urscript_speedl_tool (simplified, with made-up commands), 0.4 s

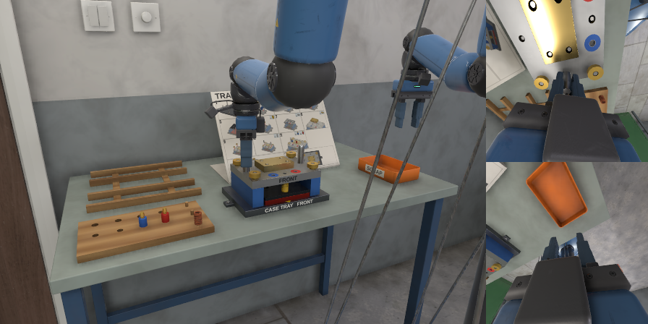R 479 201 959, 0 100 0, 100 0 2, 37. L 6 268 822, 0 100 0, -1 0 -100, 17. Base. Camera 384, 0 31 95, 100 1 0

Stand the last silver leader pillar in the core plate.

right: speedl(in_tool([0.000, 0.000, 0.000, 0.00, 0.00, 0.00]), a=5)
right: rq_move(154)
left: speedl(in_tool([0.000, 0.000, -0.001, 0.00, 0.00, 0.00]), a=5)
left: rq_move(168)
set_base([0.000, 0.000, 0.000])
